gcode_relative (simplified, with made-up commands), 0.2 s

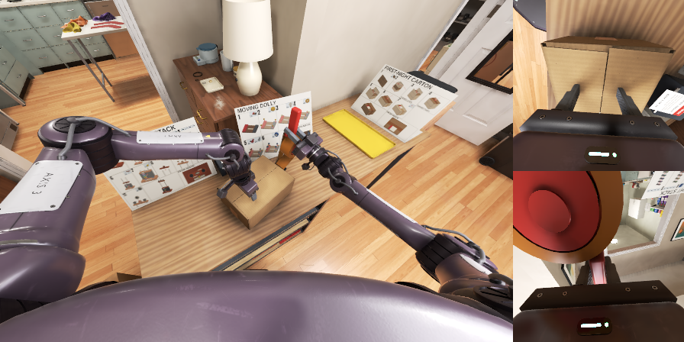R 648 -130 307, 72 65 24, -68 74 1, 22. L 466 36 138, 10 -11 -99, 73 68 0, 70. Base. Head 0 54. Camera 129 -2 750, 58 0 -81, 0 -100 0

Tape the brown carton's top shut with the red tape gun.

T1 G91 G1 X-5.5 Y5.5 Z11.7 A-1.4 B-1.2 C0.0 S0.0
T2 G91 G1 X0.0 Y0.0 Z0.0 A0.0 B0.0 C0.0 S69.5
